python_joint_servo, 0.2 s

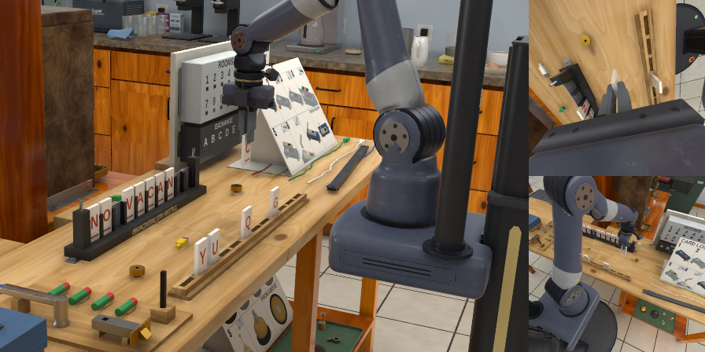R joints 17 28 93 0 60 -107, 459 -119 970, 0 0 -100, -100 0 0, 7. Torso joints 498. Base. Camera -239 1512 1389, 36 -89 -28, -92 -38 5
arm.servo_j([0.290, 0.481, 1.621, -0.001, 1.043, -1.864])
arm.gripper.move(0.007)
torso.move(0.498)
base.move(0.000, 0.000, 0.000)

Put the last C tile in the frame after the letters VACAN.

arm.servo_j([0.223, 0.579, 1.463, 0.004, 1.099, -1.799])
arm.gripper.move(0.000)
